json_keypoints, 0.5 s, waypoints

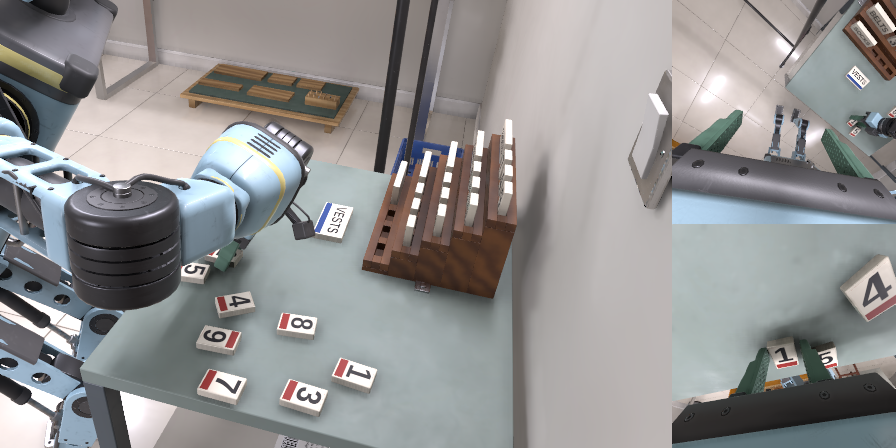R 389 -227 16, -33 18 -93, -47 -88 0, 43. L 474 154 384, 0 0 -100, 0 -100 0, 110. Base. Camera 356 -959 594, 22 79 -58, 97 -21 8
{"right": {"points": [428.9, -247.7, 127.0, 403.8, -198.7, 15.8, 373.9, -254.3, 16.0]}, "left": {"points": [474.3, 154.1, 504.4, 474.4, 89.0, 384.5, 474.3, 219.0, 384.4]}, "base": [0.0, 0.0, 0.000]}

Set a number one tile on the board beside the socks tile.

{"right": {"points": [428.3, -247.5, 126.2, 394.5, -214.9, 15.0, 382.2, -237.7, 15.0]}, "left": {"points": [474.4, 154.2, 504.0, 474.5, 89.1, 384.1, 474.3, 219.1, 384.0]}, "base": [0.0, -0.2, 0.000]}
